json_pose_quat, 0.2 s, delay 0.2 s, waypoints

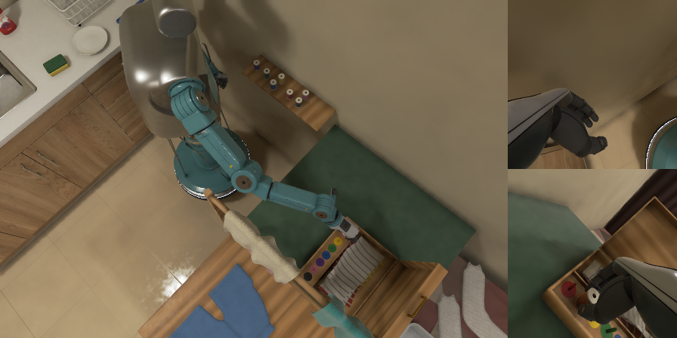R 488 -704 850, 4 -5 -100, 64 -76 7, 21, tips 15 26 125, 21 63 126, 4 62 126. L 163 293 512, -26 -21 -94, -72 -60 34, 30, tips 15 -24 124, 21 -69 125, 4 -69 125. Base. Camera 161 -876 2226, 4 35 -94, 97 -25 -6
{"right": {"position": [0.488, -0.704, 0.850], "rotation": [0.031, 0.939, 0.343, 0.012], "gripper": 0.021, "thumb": [0.015, 0.026, 0.125], "index": [0.021, 0.063, 0.126], "middle": [0.004, 0.062, 0.126]}, "left": {"position": [0.163, 0.293, 0.512], "rotation": [0.153, 0.892, -0.418, -0.076], "gripper": 0.030, "thumb": [0.015, -0.024, 0.124], "index": [0.021, -0.069, 0.125], "middle": [0.004, -0.069, 0.125]}, "base": [0.000, 0.000, 0.000]}

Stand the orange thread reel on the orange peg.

{"right": {"gripper": 0.031, "thumb": [0.015, 0.021, 0.125], "index": [0.021, 0.070, 0.126], "middle": [0.004, 0.069, 0.126]}, "left": {"position": [0.163, 0.293, 0.513]}, "base": [0.000, 0.001, 0.001]}
